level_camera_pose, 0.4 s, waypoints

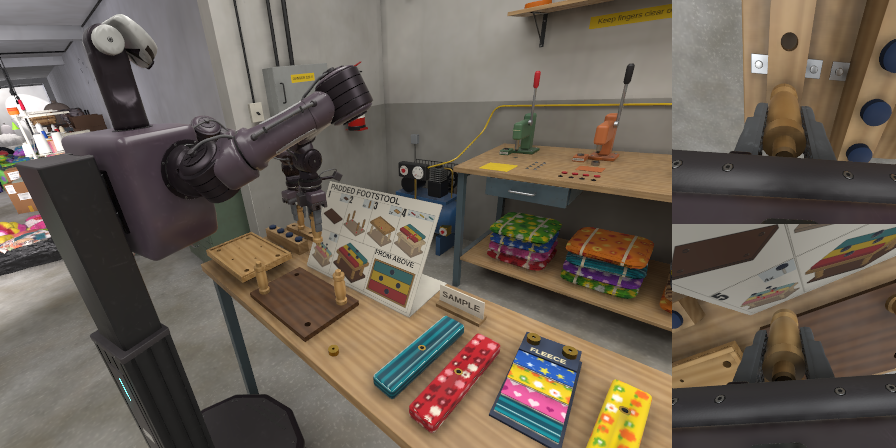R -105 417 931, -1 100 0, 44 0 -90, 30. L -202 510 1249, 0 100 0, -74 0 -67, 31. Base. Camera 589, -4 41 91, 99 10 0
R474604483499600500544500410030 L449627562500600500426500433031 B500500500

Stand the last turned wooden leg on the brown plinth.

R474604483499600500544500410017 L450613560500600500424500435017
